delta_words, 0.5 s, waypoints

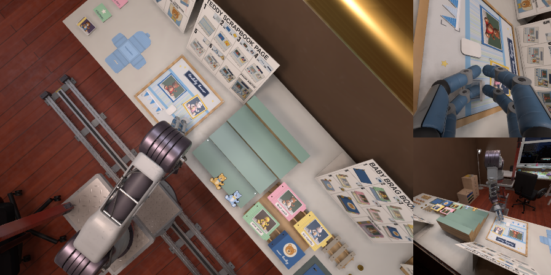R -151 1143 152, 6 60 80, 57 -68 47, 1, tips 18 -9 146, 18 9 146, -18 7 146, -18 -10 146. Base. Camera 1192, -1 100 6, 100 1 0

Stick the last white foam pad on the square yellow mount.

R right 4 down 3 away 5 tipnear 12 tipleft 15 open 21t500489501i500511501m500512501r500488501 B500500500
